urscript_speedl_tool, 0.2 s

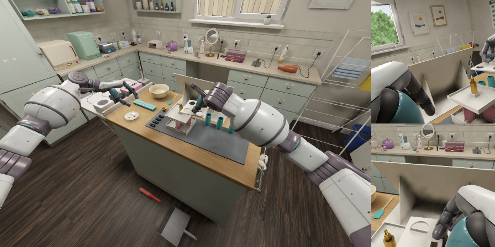R 57 441 603, -46 84 28, 48 -3 88, 9, tips 24 36 133, 26 75 136, 9 56 79. L -312 437 669, 56 83 -4, -68 43 -60, 23, tips 22 -28 154, 22 -88 155, 9 -54 92. Base. Head 0 43. Camera 649, 0 68 73, 100 0 0

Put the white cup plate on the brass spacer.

speedl(in_tool([0.213, 0.051, 0.060, 0.01, 0.01, 0.00]), a=5) # right
rq_move(255) # right
set_thumb([0.000, 0.000, 0.000]) # right
set_index([0.000, 0.000, 0.000]) # right
set_middle([0.000, 0.000, 0.000]) # right
speedl(in_tool([0.000, 0.000, 0.000, 0.00, 0.00, 0.00]), a=5) # left
rq_move(206) # left
set_thumb([0.000, 0.000, 0.000]) # left
set_index([0.000, 0.000, 0.000]) # left
set_middle([0.000, 0.000, 0.000]) # left
set_base([0.000, 0.000, 0.00])
set_head([0.00, 0.00])
